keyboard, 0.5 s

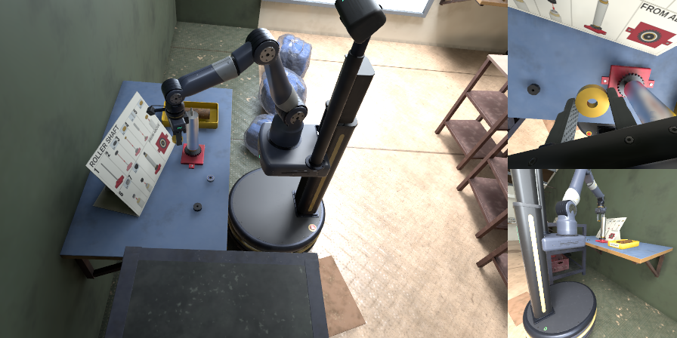R -188 991 951, 0 100 0, -38 0 92, 41. Base. Camera 1938, 9 77 64, 99 -11 0

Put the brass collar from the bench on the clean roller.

> d26 r74 w70 e7 x39
